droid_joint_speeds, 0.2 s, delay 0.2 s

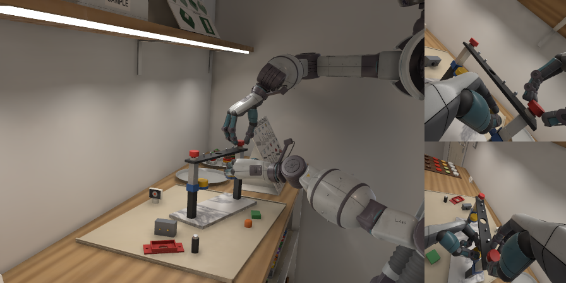R joints 100 32 -97 115 55 -60 55, 619 77 1064, 0 -1 -100, 80 61 0, 27, tips 21 34 153, 34 82 155, 9 82 154. L joints 8 32 -22 121 -12 -32 121, 627 124 969, 60 -76 -27, -79 -62 -1, 0, tips 21 -46 153, 24 -71 155, 8 -54 93. Torso joints 544. Base. Camera 303 1468 1327, 28 -94 -19, -95 -30 5

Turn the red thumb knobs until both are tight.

[-0.02, -0.26, 0.01, 0.03, -0.27, -0.94, 1.33, 0.92, 0.003, 0.049, -0.009, -0.004, -0.019, -0.004, 0.000, -0.023, -0.005, 0.00, 0.00, 0.00, 0.00, 0.00, 0.00, 0.00, 1.00, 0.007, 0.000, 0.000, 0.000, 0.000, 0.000, 0.000, 0.000, 0.000, -0.002, 0.000, 0.000, 0.00]
